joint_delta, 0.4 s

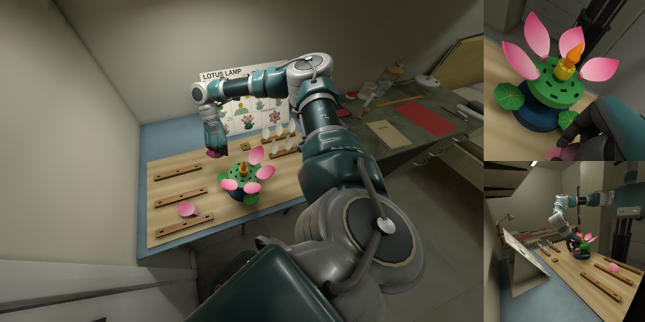R joints 92 46 -110 82 121 -95 -120, 466 -236 115, -3 -13 -99, -90 44 -3, 4, tips 15 32 124, 16 58 126, 7 44 63, -10 43 56, -22 42 51. Torso joints 731. Base. Head -37 55. Camera 112 -48 621, 45 -34 -82, -61 -79 0

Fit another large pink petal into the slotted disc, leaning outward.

R490789594814547724561496t502516495i503483493m500501499r500500500l500500500 T502 B500500500 E501500
